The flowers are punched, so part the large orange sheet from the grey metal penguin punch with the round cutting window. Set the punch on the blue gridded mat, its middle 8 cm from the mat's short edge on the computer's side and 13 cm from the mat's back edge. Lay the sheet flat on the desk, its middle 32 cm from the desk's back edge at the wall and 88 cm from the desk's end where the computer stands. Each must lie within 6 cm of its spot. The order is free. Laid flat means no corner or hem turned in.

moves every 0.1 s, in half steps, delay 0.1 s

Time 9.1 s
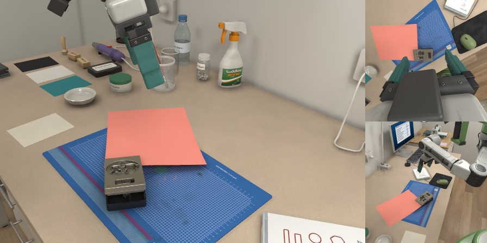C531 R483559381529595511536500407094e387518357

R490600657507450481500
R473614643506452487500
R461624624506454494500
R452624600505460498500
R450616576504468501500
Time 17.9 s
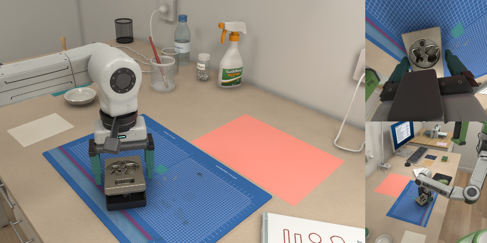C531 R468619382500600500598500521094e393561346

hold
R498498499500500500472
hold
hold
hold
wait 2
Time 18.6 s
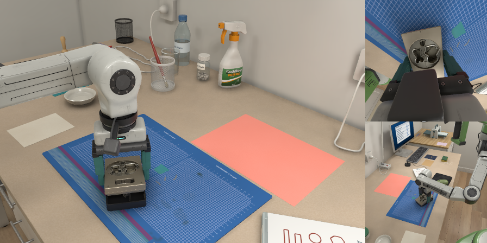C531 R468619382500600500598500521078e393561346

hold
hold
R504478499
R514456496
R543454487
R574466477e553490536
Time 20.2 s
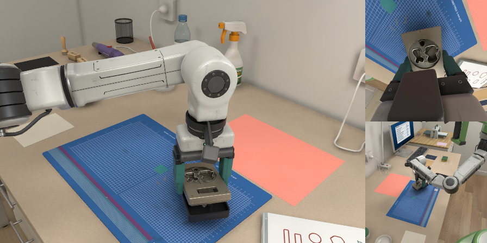C531 R508614370500600500598500521078e426561358

hold
hold
hold
R500512500
R500526500
R498524499
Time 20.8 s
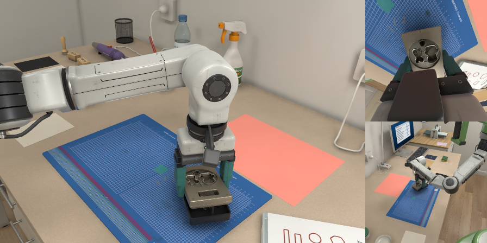C531 R508617370500600500598500521078e426562357

R498514499500500500516
hold
R500500500
hold
R500500500
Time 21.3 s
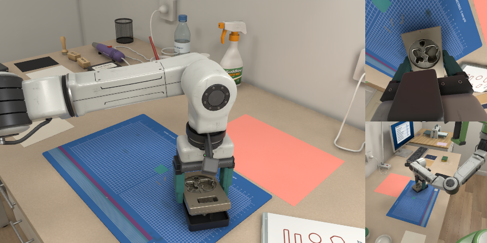C531 R508619370500600500598500521085e426563357

hold
hold
hold
R500478500
R500454500
R498428499e498468518
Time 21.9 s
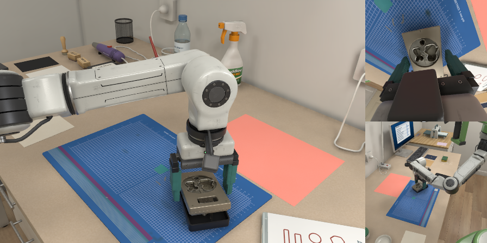C531 R508615370500600500598500521094e426562358

R495412496e496456524
R487408489e486430533
R479414482e477414534
R478430479e477430524
R479450482e480448514
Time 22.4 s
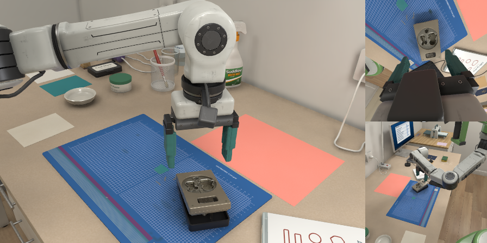C531 R505594368500600501598500521094e423548364

R488470487e486462510
R494484494e491472507
R497494497
hold
hold
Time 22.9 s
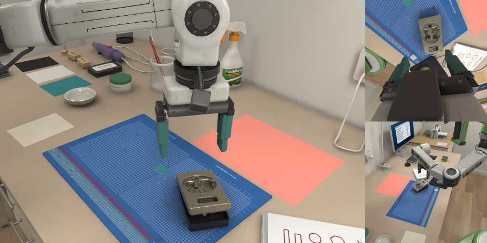C531 R502588365500600500598500521094e420538367

hold
hold
hold
hold
hold
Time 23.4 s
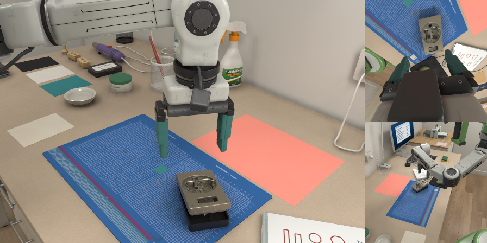C531 R502588365500600500598500521094e420538367

hold
hold
hold
hold
hold
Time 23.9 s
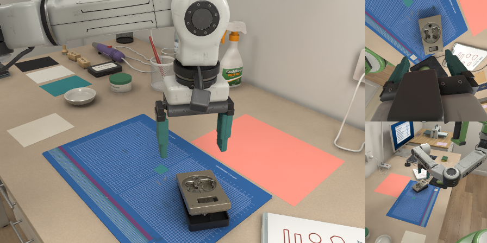C531 R502588365500600500598500521094e420538367

done
